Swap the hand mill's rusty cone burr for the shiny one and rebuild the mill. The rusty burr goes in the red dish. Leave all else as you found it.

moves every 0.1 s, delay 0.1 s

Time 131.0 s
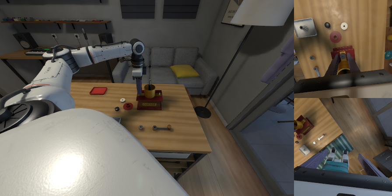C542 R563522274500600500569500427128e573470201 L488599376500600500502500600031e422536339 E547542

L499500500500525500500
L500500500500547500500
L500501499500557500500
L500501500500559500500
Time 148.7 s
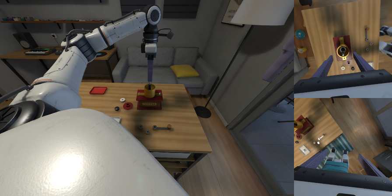C542 R563521274500600500569500427128e572470201 L504571375500600500499500400084e440527345 E547542

hold
hold
hold
L500509500
L500519500
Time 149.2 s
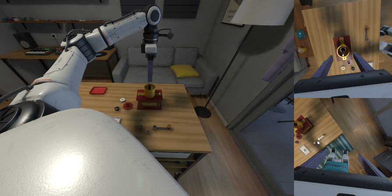C542 R563521274500600500569500427128e572470201 L504573375500600500499500400084e439527345 E547542

L500529500
L500534500
L500537500
L500535500e494508499
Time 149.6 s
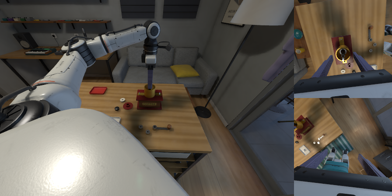C542 R563521274500600500569500427128e572470201 L504587375500600500499500400084e437532344 E547542

L500528500
L500520500
L500511500
hold
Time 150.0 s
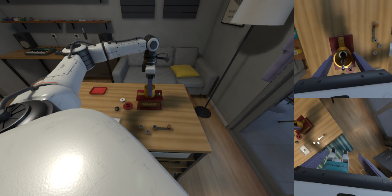C542 R563521274500600500569500427128e572470201 L504596375500600500499500400084e436534344 E547542

hold
L500499500500500500460
L500500500500500500460
L501500500500500500460
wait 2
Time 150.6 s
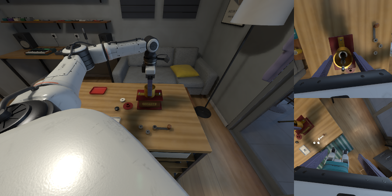C542 R563521274500600500569500427128e572470201 L505596375500600500499500400074e436534344 E547542

L500500500500500500490
L500500500500500500490
L500500500500500500490
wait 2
L500490500
L500479500
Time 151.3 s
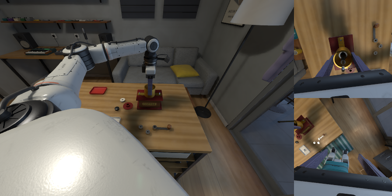C542 R563521274500600500569500427128e572470201 L504595375500600500499500400070e436534344 E547542

L500471500
L500468500
L500467500
L500468500
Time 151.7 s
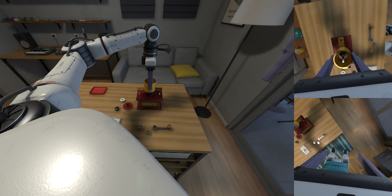C542 R563521274500600500569500427128e572470201 L504582375500600500499500400070e438530344 E547542

L500468500
L500468499e505486499
L500468500
L500468498
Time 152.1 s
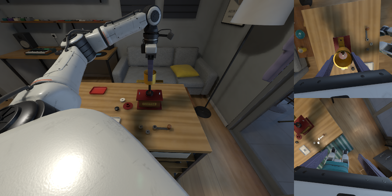C542 R563521274500600500569500427128e572470201 L504568375500600500499500400070e441525344 E547542

L500472490
L498480481e496488497
L497505471e484497496
L497530465e479510497
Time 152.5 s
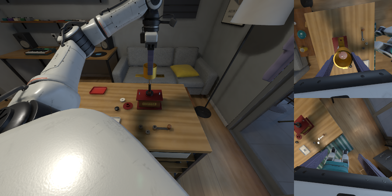C542 R563521274500600500569500427128e572470201 L504562368500600501499501400070e438522343 E547542

L497547466e478516497
L497553470
L497554472
L498554472
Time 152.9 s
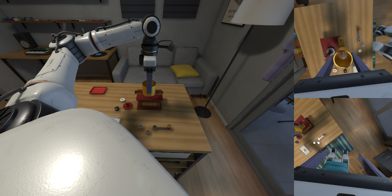C542 R563521274500600500569500427128e572470201 L503584354500600501499501400070e430529342 E547542

L498554472
L498553473
L498549478
L498544484
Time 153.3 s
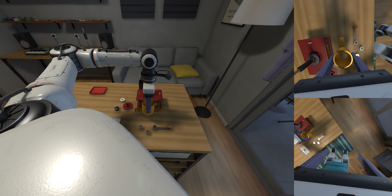C542 R563521274500600500569500427128e572470201 L502607343500600500499500400070e427536341 E547542

L499532491
L500520497
L500511500
L500506500
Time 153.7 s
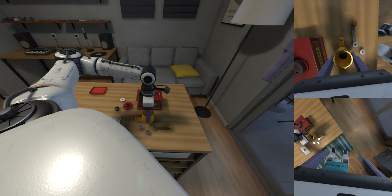C542 R563521274500600500569500427128e572470201 L502618340500600500499500400070e428539342 E547542

L500502500
L500500500500499500500
hold
hold
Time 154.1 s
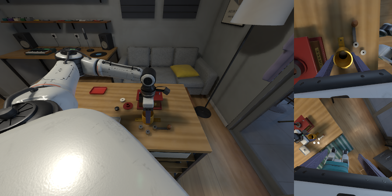C542 R563521274500600500569500427128e572470201 L502619340500600500500500400070e428539342 E547542

L500501500500500500515
hold
hold
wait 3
L500499500
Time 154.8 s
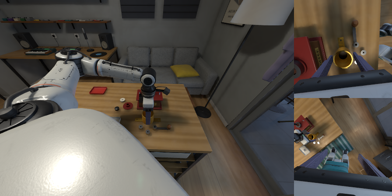C542 R563521274500600500569500427128e572470201 L502619340500600500500500400085e428539342 E547542

L500493500
L500486500
L500479500
L500473501500500500494
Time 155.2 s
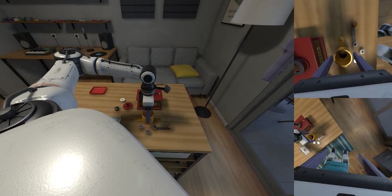C542 R563521274500600500569500427128e572470201 L502613340500600500500500400085e427538341 E547542

L500467505
L501464511500500500481
L502460520
L502458526500501501467e508486502
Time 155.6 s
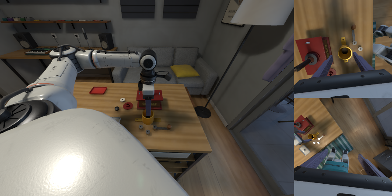C542 R563521274500600500569500427128e572470201 L502598346500600500500500400068e427534341 E547542

L502457529
L503457531500500500486
L503457532
L503459533500500500493
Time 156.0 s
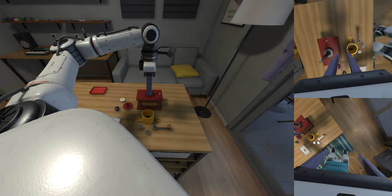C542 R563521274500600500569500427128e572470201 L503578359500600500499500400038e432529343 E547542

L503467536
L503477537501500501500
L502495529
L502509518
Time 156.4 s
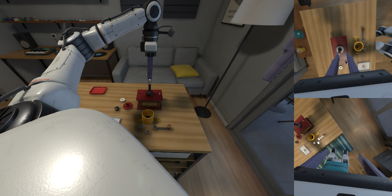C542 R563521274500600500569500427128e572470201 L504568373500600499499499400031e440525344 E547542

L501510508
L500505502
hold
hold
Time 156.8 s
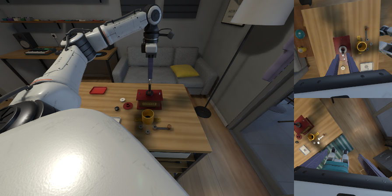C542 R563521274500600500569500427128e572470201 L504571375499600500499500400031e440526344 E547542

hold
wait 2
L500511500
L500523500e493506499
L500533501e492508499
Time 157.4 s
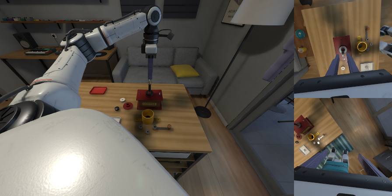C542 R563521274500600500569500427128e572470201 L504575375499600500499500400031e439527344 E547542

L500537501e492510499
L501534500
L500525500
L500513500
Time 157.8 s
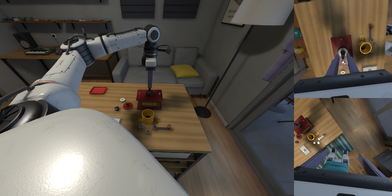C542 R563521274500600500569500427128e572470201 L505589375499600500499500400031e437531344 E547542

hold
hold
L500499500500500499470
hold
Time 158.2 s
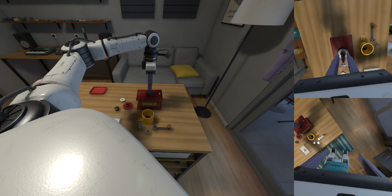C542 R563521274500600500569500427128e572470201 L505591375500600500499500400031e437532344 E547542

L500500500
hold
hold
hold
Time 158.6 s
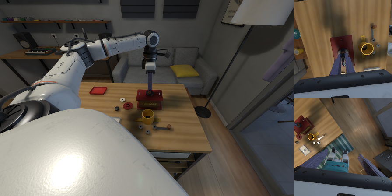C542 R563521274500600500569500427128e572470201 L505591375500600500499500400015e436532344 E547542

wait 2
L500490500
L500480500
L500473500
L500470500
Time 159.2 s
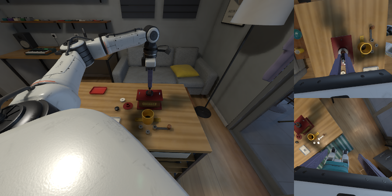C542 R563521274500600500569500427128e572470201 L505584375500600500499500400015e437530344 E547542

L500469500
L500469500
L500469500
L498472499e505487499
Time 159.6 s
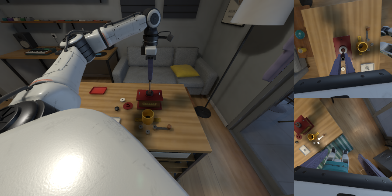C542 R563521274500600500569500427128e572470201 L504570375500600500499500400015e440526344 E547542

L493486493
L485503487
L478523482
L475538478
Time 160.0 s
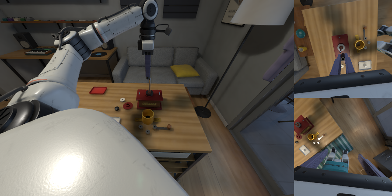C542 R563521274500600500569500428128e572470201 L499570370500600501499501400015e433526343 E547542

L474545476
L473546476
L473545476
L473545476
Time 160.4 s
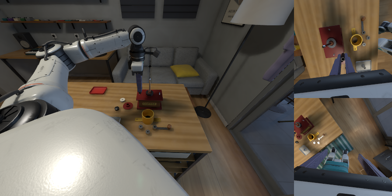C542 R563521274500600500569500427128e572470201 L487590360500600501499501400015e416534336 E547542

L473545477
L474544477
L480543481
L486540487
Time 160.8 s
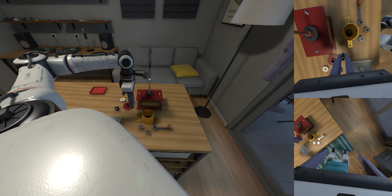C542 R563521274500600500569500427128e572470201 L477610350500600500499500400015e405538327 E547542

L492530493
L497520498
L500512500
L500507500
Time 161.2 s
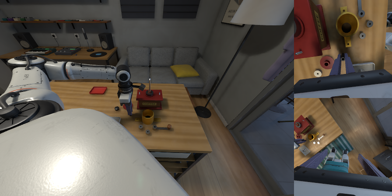C542 R563521274500600500569500427128e572470201 L474620348500600500499500400015e404538327 E547542

L500503500
hold
hold
L500500500500500500515
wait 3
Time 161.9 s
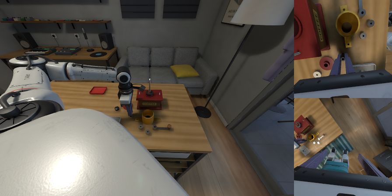C542 R563521274500600500569500427128e572470201 L474621348500600500499500400016e404538327 E547542

hold
hold
L500497500
L500491500
L500484500
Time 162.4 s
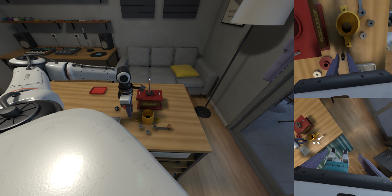C542 R563521274500600500569500427128e572470201 L474620348500600500499500400030e404538326 E547542

L500478500
L503472502500500500503
L508466507
L516463514500500501510
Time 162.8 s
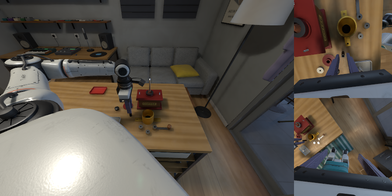C542 R563521274500600500569500427128e572470201 L475609349501600500499500400030e404538327 E547542

L523462521
L528462524500500500514e532491522
Re501498499 L529462525e534486521
L529462526500500500507
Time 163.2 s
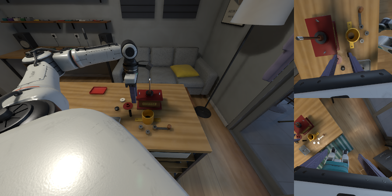C542 R563521274500600500569500427128e572470201 L486593358500600500499500400048e417535336 E547542

L529461527
L529462526500500500507
L528464525
L524474521
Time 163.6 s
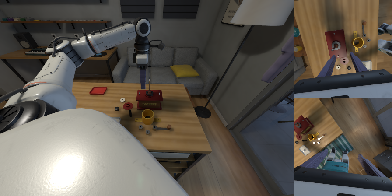C542 R563521274500600500569500427128e572470201 L498576370500600499499499400062e434528343 E547542

L517489515e521491504
L509500509e510493501
L503502504e502498500
L501501501501500500503
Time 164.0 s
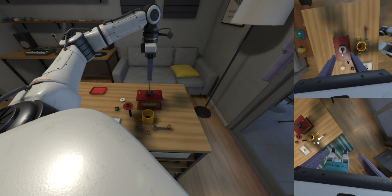C542 R563521274500600500569500427128e572470201 L504571375500600499499499400062e440525344 E547542

L500501500
hold
hold
hold
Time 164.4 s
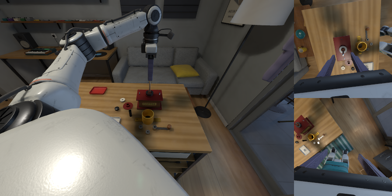C542 R563521274500600500569500427128e572470201 L505571375500600500499500400065e440525344 E547542

hold
L500512500
L500525500
L499536500
L499541500
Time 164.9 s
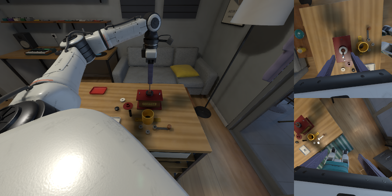C542 R563521274500600500569500427128e572470201 L504581375500600500499500400065e438529344 E547542

L500544500
L500543500
L500536500
L500526500
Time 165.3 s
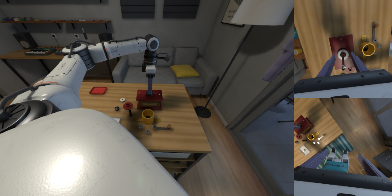C542 R563521274500600500569500427128e572470201 L504599375500600500499500400065e436535344 E547542

L500514500
hold
hold
L500499500500500500460
L500500500500500500460
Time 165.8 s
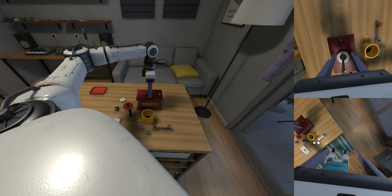C542 R563521274500600500569500427128e572470201 L504602375500600500499500400065e436536344 E547542

L500500500500500500460
hold
L500500500500500500460
L500500500500500500490
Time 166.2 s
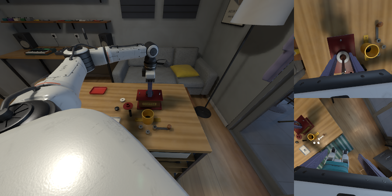C542 R563521274500600500569500427128e572470201 L504602375500600500499500400050e436536344 E547542

L500500500500500500490
L500500500500500500490
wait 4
L500490500e499492499
L500479500e501491500
L500471500e502491500
L500469500
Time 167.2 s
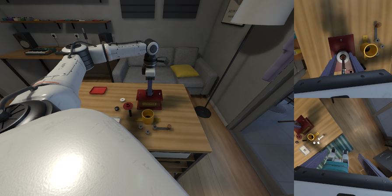C542 R563521274500600500569500427128e572470201 L504597375500600500499500400050e436533344 E547542

L500468500
L501468499
L501468500
L500468500
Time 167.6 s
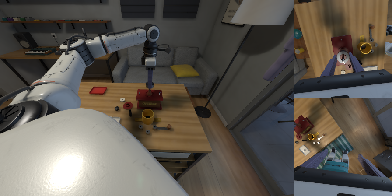C542 R563520274500600500569500428128e572470201 L505582375500600500499500400050e438528344 E547542

L500469500
L499469501
L493472504
L485479508
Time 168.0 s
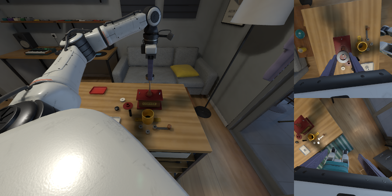C542 R563520274500600500569500427128e572470201 L504569376500600500499500400050e440525344 E547542

L473500514
L465521518e473508494
L465537518
L469543516
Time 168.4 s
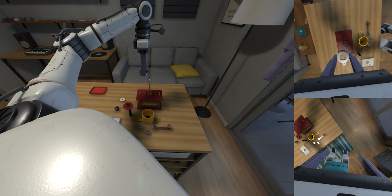C542 R563521274500600500569500428128e572470201 L492572382500600500499500400050e431528342 E547542

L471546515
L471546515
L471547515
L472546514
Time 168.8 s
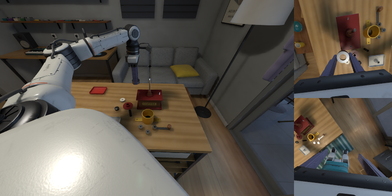C542 R563521274500600500569500427128e572470201 L478592389500600500499500400050e422534339 E547542

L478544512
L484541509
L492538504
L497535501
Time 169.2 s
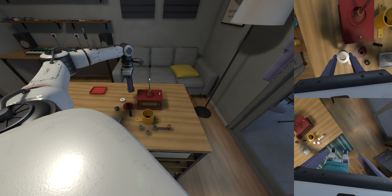C542 R563521274500600500569500427128e572470201 L470612393500600500499500400050e420538338 E547542

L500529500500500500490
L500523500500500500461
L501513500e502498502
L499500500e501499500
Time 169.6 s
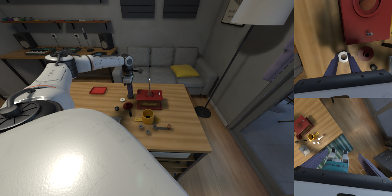C542 R563521274500600500569500427128e572470201 L470622394500600500499500400016e421539339 E547542

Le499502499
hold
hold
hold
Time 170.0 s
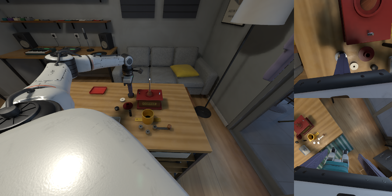C542 R563520274500600500569500427128e572470201 L469622394500600500499500400000e421540338 E547542

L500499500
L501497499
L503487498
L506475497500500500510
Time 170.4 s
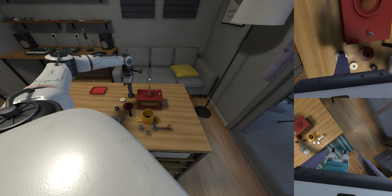C542 R563521274500600500569500427128e572470201 L470621393500600500499500400000e420539338 E547542

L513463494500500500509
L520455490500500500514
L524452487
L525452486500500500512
